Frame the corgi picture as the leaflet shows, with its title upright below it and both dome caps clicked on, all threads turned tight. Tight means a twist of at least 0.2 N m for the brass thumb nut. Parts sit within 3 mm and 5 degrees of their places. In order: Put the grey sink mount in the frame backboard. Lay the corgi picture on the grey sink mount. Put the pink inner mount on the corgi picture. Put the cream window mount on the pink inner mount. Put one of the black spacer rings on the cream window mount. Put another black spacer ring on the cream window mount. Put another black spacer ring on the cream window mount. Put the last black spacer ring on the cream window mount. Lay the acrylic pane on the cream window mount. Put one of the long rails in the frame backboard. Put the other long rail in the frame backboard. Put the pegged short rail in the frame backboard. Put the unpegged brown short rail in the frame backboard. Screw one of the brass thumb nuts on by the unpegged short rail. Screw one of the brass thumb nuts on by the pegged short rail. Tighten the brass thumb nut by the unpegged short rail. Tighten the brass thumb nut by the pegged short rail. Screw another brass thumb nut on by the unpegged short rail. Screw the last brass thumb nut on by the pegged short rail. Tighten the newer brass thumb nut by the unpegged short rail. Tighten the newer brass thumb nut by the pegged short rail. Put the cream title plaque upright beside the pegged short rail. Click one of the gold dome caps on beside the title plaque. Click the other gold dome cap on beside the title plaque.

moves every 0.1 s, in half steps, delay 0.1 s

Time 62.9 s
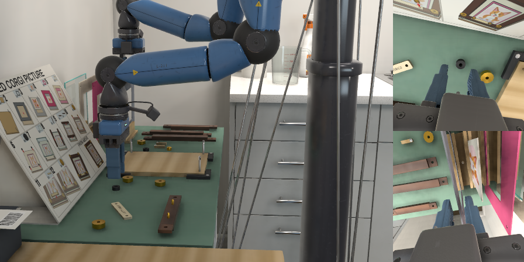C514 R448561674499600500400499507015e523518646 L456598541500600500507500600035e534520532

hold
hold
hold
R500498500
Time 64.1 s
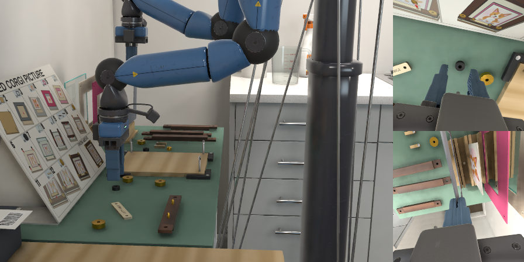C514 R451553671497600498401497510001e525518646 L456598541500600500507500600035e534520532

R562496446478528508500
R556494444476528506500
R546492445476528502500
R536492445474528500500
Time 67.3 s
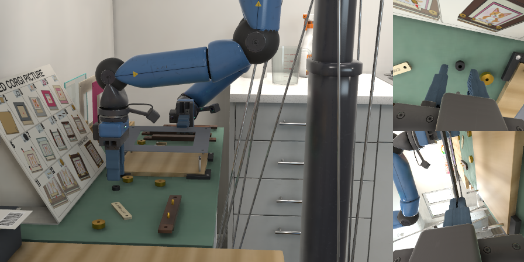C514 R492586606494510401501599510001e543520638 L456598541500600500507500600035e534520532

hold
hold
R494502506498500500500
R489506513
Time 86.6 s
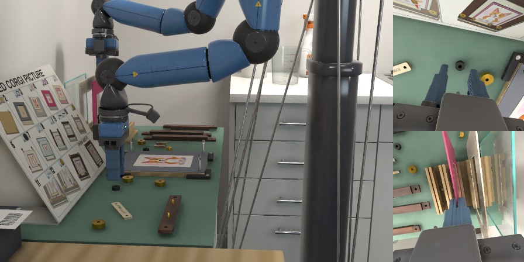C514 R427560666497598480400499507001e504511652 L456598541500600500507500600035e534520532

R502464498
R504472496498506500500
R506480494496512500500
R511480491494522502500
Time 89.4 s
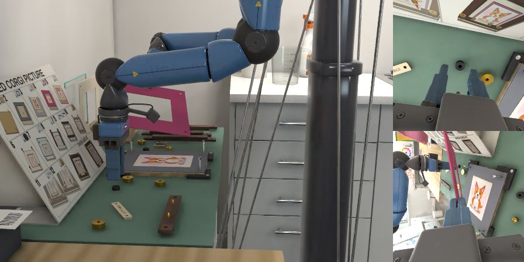C514 R467561625485543411472585545001e544520638 L456598541500600500507500600035e534520532

R537554457471514482500
R539558457471514482500
R537558457473514482500
R533554460475514484500
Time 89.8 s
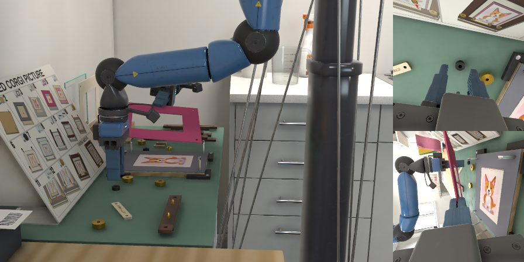C514 R476574615480524405489596526001e547520636 L456598541500600500507500600035e534520532

R528550468479512487500
R519542481487506493500
R507532491496502496500
R502518498
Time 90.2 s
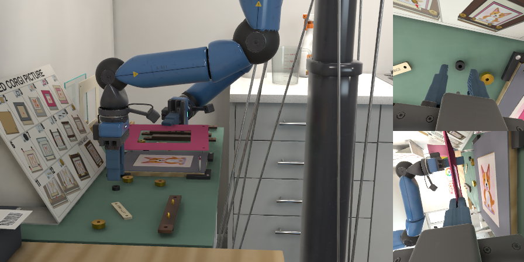C514 R482585608473510404500599511001e545520637 L456598541500600500507500600035e534520532

hold
hold
hold
R500502500498504500500
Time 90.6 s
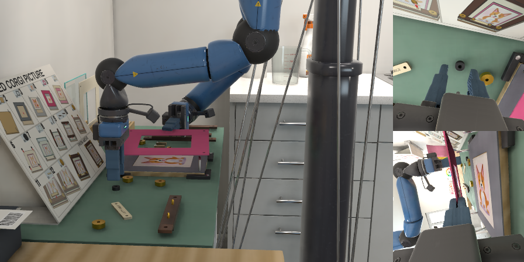C514 R482587608473511404501599511001e543520638 L456598541500600500507500600035e534520532

R498504502498506500500
R498504504500508500500
R498504504500506500500
R500502500498504500500
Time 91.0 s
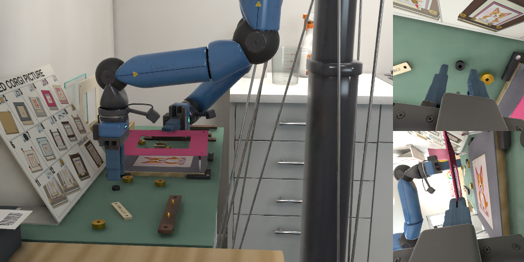C514 R481588608469510405501599510001e543520638 L456598541500600500507500600035e534520532

R500500500
hold
hold
R500506500
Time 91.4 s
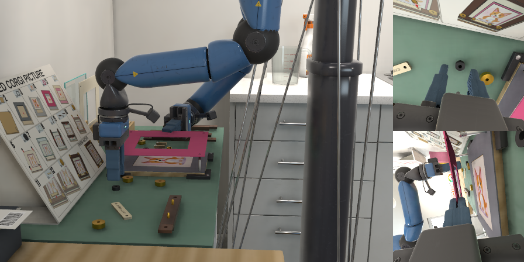C514 R481588608468509406501600510001e543520638 L456598541500600500507500600035e534520532

R500512500500498502500
R500516500
R498518502
R500518500
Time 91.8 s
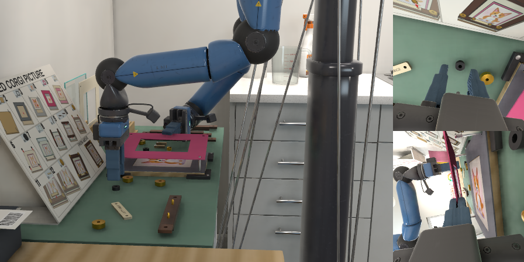C514 R481591608468509406500600510001e540520640 L456598541500600500507500600035e534520532

R500514500
R500508500
hold
hold
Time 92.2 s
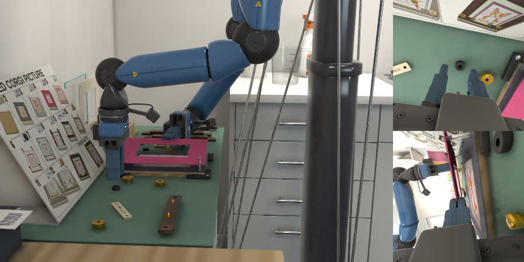C514 R481594608468509406500600510001e535520643 L456598541500600500507500600035e534520532

R502500500500500500510
R502500500500500500508
hold
hold
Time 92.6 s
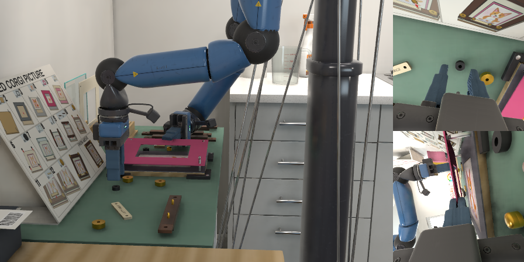C514 R481594608468509406500600510003e535520643 L456598541500600500507500600035e534520532

hold
R500502500504500498500
R500506500510500497500
R500510500514500495500
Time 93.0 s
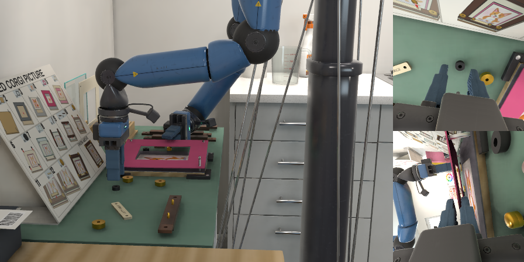C514 R481594608468512406501599512008e536520642 L456598541500600500507500600035e534520532

R500514500518500495500
R500516500518500495500
R500514500518500495500
R500510500514500495500
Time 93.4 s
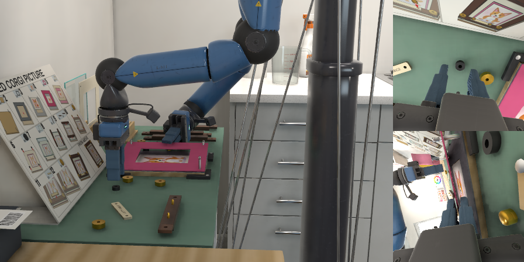C514 R481598608469525408505597525008e542520639 L456598541500600500507500600035e534520532

R500508502510502497500
R501504516
R502500530
R500490536
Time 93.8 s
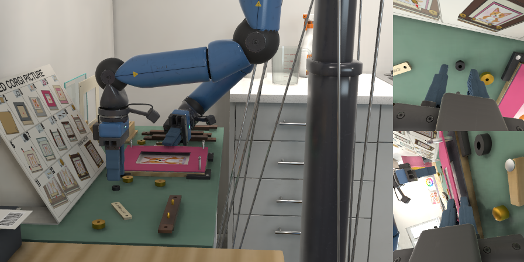C514 R482599611469531410507595531008e545520637 L456598541500600500507500600035e534520532

R501478538502498500517
R491464537506492504500
R478456534511484509500
R468458530515478515500
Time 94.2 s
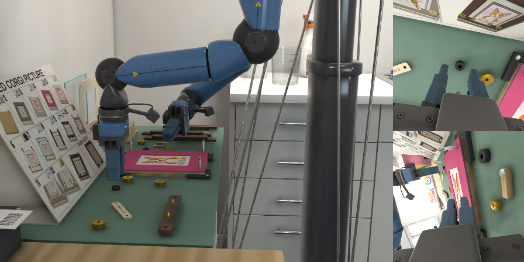C514 R480593619472534410504594534008e545520637 L456598541500600500507500600035e534520532

R462466529519476519500
R460468529519476519500
R460468527519476517500
R458470529521476519500
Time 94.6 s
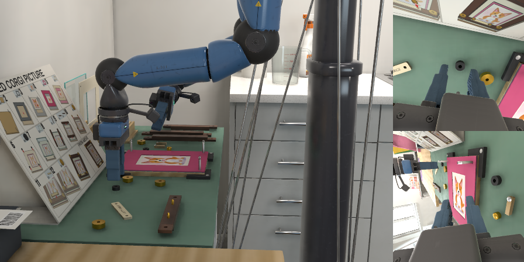C514 R472585626483544412484587546025e541520639 L456598541500600500507500600035e534520532

R460468529521474519500
R458468529519474517500
R458468531519476517500
R458468531519476519500
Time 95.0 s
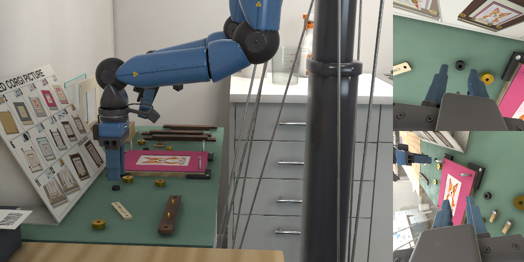C514 R463578632493556417463576554025e534520643 L456598541500600500507500600035e534520532

R458468531519474519500
R458468529521474517500
R456466529521476517500
R456466531519476519500
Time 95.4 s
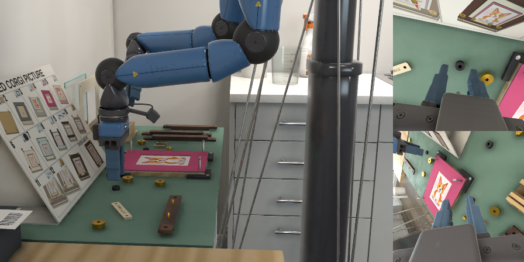C514 R453571639500568427443560556025e525518647 L456598541500600500507500600035e534520532

R458468531519476519500
R458468531521476517500
R456468531521474517500
R456470531521474517500
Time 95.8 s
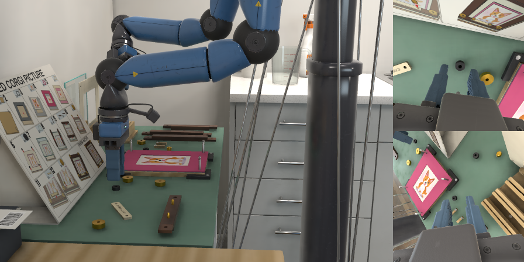C514 R444564646503579439425543551025e516516650 L456598541500600500507500600035e534520532

R456470533519474517500
R458470533519474517500
R458472533521474517500
R458476533521474517500
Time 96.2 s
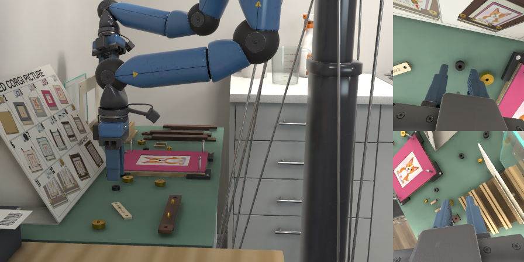C514 R434557653503588452412525540025e507513652 L456598541500600500507500600035e534520532

R458478533521474515500
R458482533521474515500
R460488533519474515500
R462494531519474513500
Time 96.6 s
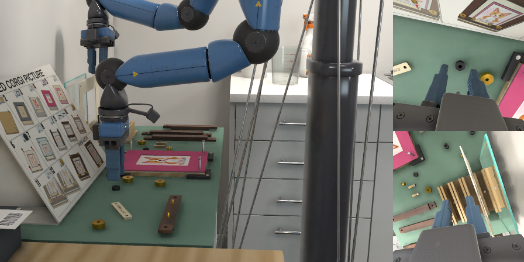C514 R424553661501594467403509523025e499509654 L456598541500600500507500600035e534520532

R466500528517476513500
R475502522513482509500
R483500515511488507500
hold
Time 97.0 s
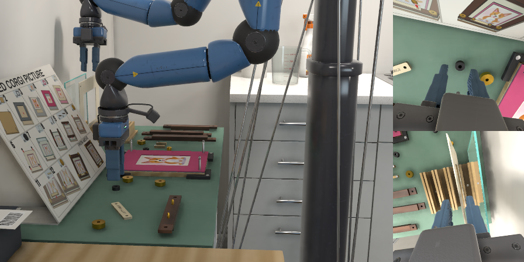C514 R418553666498597478400500508025e495506655 L456598541500600500507500600035e534520532

hold
hold
R500500500
R500502500
R500512500
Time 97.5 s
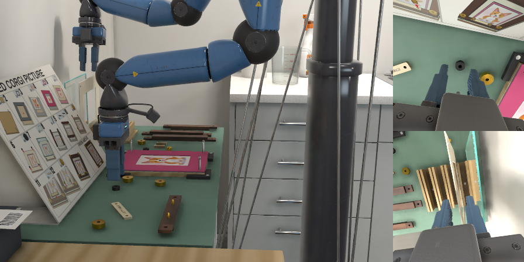C514 R417553667497598479400498506025e494506654 L456598541500600500507500600035e534520532

R502522500
R502528500500500498500
R502530500
R500526500
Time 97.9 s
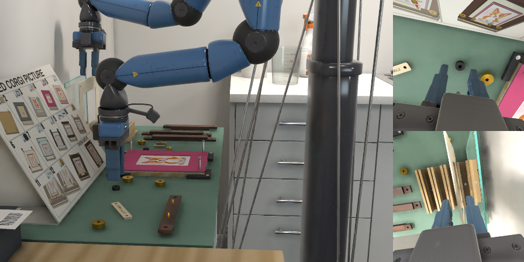C514 R417557667498598479400499506025e494506654 L456598541500600500507500600035e534520532

R500522500
R500512500
hold
hold
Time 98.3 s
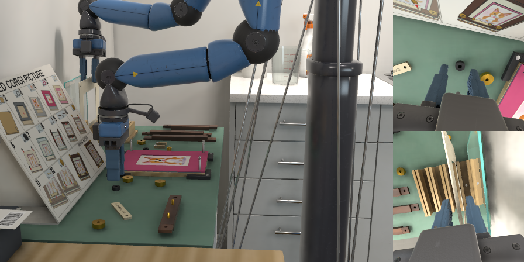C514 R417562667498598479400499506025e494506654 L456598541500600500507500600035e534520532

R500498500500502500475
hold
R500500500
hold
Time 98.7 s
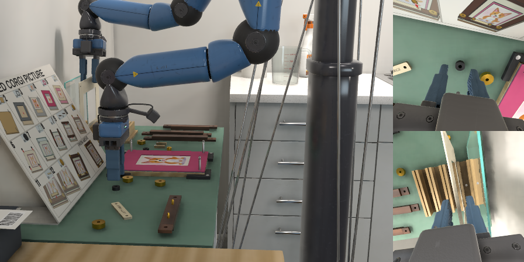C514 R417562667498598479400499507025e495506654 L456598541500600500507500600035e534520532

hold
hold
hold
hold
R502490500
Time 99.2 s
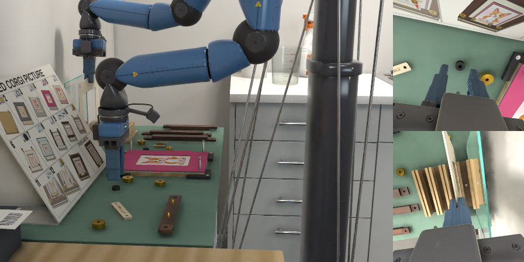C514 R417562667498598479400499507001e495506654 L456598541500600500507500600035e534520532

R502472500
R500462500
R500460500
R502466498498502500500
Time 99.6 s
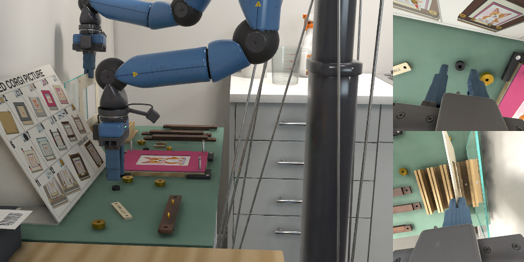C514 R417557667498598479400499507002e495506654 L456598541500600500507500600035e534520532

R504478498496508498500
R506480498492516497500
R510472495488526497500
R513468491484532495500
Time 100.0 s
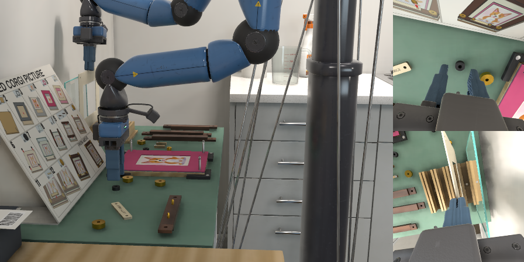C514 R418552667497597477401500512001e495506655 L456598541500600500507500600035e534520532

R515472489482536495500
R515478487480534495500
R517484483479532493500
R519492479479530491500
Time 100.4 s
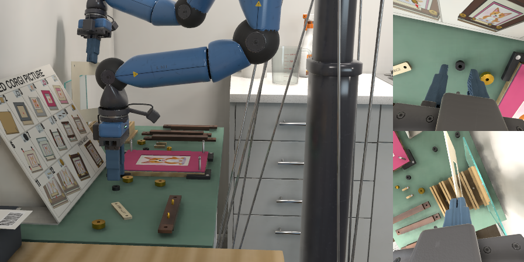C514 R421546664493594465407506535001e498507656 L456598541500600500507500600035e534520532

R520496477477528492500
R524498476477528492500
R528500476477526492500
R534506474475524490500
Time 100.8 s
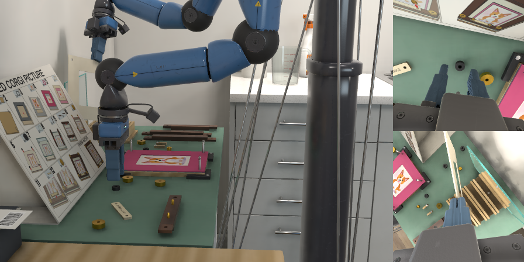C514 R425545659490587452418519553001e503510656 L456598541500600500507500600035e534520532

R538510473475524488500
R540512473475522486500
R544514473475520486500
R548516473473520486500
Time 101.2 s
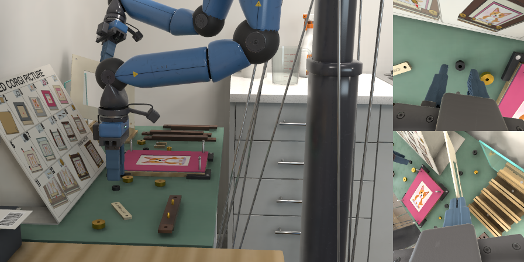C514 R434547653487578439431537562001e512514654 L456598541500600500507500600035e534520532

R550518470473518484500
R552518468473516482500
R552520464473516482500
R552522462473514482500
